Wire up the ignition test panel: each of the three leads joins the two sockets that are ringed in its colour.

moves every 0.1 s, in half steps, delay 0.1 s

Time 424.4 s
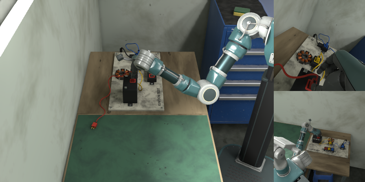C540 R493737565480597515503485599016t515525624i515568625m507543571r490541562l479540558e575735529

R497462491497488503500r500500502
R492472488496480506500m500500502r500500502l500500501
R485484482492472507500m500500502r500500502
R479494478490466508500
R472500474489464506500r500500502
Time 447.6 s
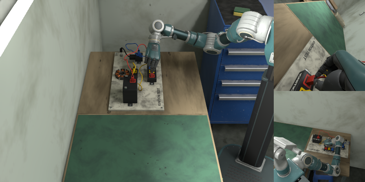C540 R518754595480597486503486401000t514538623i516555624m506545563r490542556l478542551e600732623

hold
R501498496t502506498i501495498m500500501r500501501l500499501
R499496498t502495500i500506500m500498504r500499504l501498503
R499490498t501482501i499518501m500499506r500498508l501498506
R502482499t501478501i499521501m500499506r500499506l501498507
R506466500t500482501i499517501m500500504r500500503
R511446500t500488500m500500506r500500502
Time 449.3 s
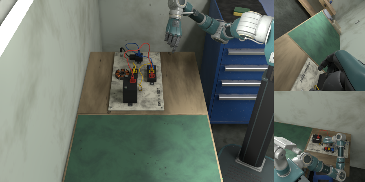C540 R542720596480597486502486401031t515515624i515578626m507544574r490541566l478539559e612722634

R524494496
R509500495499498498500
R501500497
hold
hold
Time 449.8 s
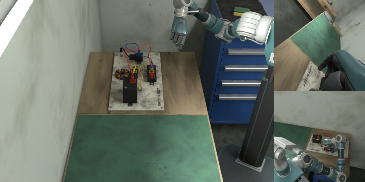C540 R549718595481597485503486401031t515515624i515578626m507544574r490541566l478539559e617721635

hold
hold
hold
hold
hold
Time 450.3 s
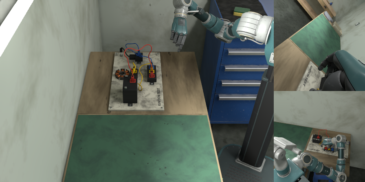C540 R549718595481597485503486401031t515515624i515578626m507544574r490541566l478539559e617721635

hold
hold
hold
hold
hold
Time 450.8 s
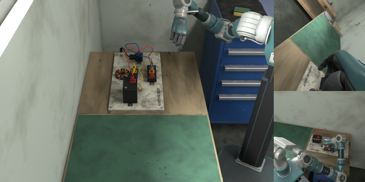C540 R549718595481597485503486401031t515515624i515578626m507544574r490541566l478539559e617721635

hold
hold
hold
hold
hold
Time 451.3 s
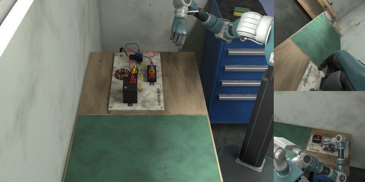C540 R549718595481597485503486401031t515515624i515578626m507544574r490541566l478539559e617721635

hold
hold
hold
hold
hold
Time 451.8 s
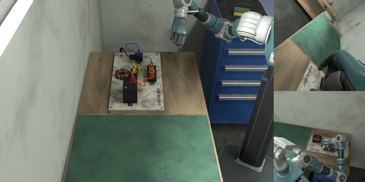C540 R549718595481597485503486401031t515515624i515578626m507544574r490541566l478539559e617721635

hold
hold
hold
hold
hold
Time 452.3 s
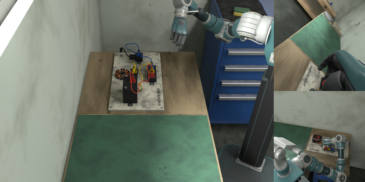C540 R549718595481597485503486401031t515515624i515578626m507544574r490541566l478539559e617721635

hold
hold
hold
hold
hold
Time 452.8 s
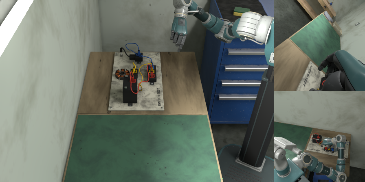C540 R549718595481597485503486401031t515515624i515578626m507544574r490541566l478539559e617721635

done
